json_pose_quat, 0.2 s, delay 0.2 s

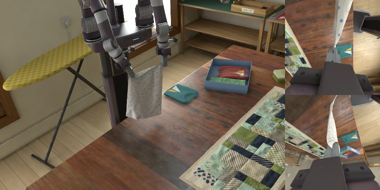R 440 -100 391, 10 42 -90, -99 4 -10, 4. L 450 112 392, 0 -1 -100, -100 4 0, 2. Base. Camera 1784 -618 1214, -76 32 -56, 44 89 -9
{"right": {"position": [0.440, -0.100, 0.391], "rotation": [0.189, -0.683, 0.695, 0.117], "gripper": 0.004}, "left": {"position": [0.450, 0.112, 0.392], "rotation": [0.001, 0.692, -0.722, 0.003], "gripper": 0.002}, "base": [0.000, 0.000, 0.000]}

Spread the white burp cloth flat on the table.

{"right": {"position": [0.441, -0.100, 0.391], "gripper": 0.000}, "left": {"gripper": 0.003}}
